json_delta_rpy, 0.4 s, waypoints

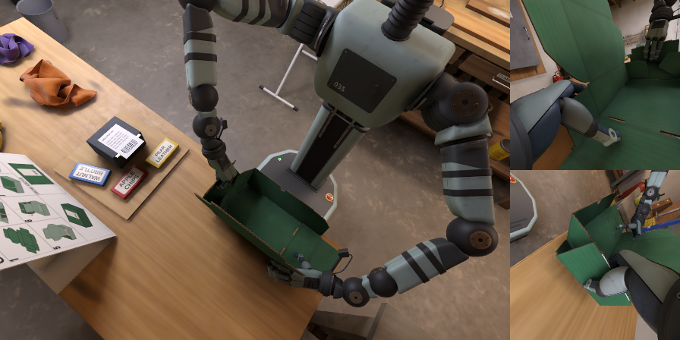R 473 -158 71, 21 -14 -97, 0 99 -15, 0, tips 13 31 105, 18 40 105, 6 41 106, -11 42 103. L 523 137 28, -16 -73 -67, -78 51 -36, 79, tips 16 7 103, 17 -80 106, 3 -89 105, -11 -90 102. Base. Camera 710 69 805, -41 -21 -89, -63 77 11

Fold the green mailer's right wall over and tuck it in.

{"right": {"position": {"x": -0.4, "y": 13.0, "z": 9.4}, "rotation": {"roll": 0.7, "pitch": 0.1, "yaw": 0.0}, "thumb": {"thumb_x": 4.5, "thumb_y": 31.8, "thumb_z": -16.1}, "index": {"index_x": -1.7, "index_y": -11.6, "index_z": -5.4}, "middle": {"middle_x": -0.9, "middle_y": -9.1, "middle_z": -6.0}, "ring": {"ring_x": 1.0, "ring_y": -8.2, "ring_z": -3.3}}, "left": {"position": {"x": -2.5, "y": -1.8, "z": -6.6}, "rotation": {"roll": -0.2, "pitch": -0.8, "yaw": -1.0}, "grip": 0.95, "thumb": {"thumb_x": -12.4, "thumb_y": -2.3, "thumb_z": -0.2}, "index": {"index_x": 0.8, "index_y": 2.0, "index_z": 0.5}, "middle": {"middle_x": 0.0, "middle_y": -0.1, "middle_z": 0.0}, "ring": {"ring_x": 0.1, "ring_y": 0.2, "ring_z": 0.1}}, "base": {"forward": 0.0, "left": 0.1, "turn_left": 0.0}}
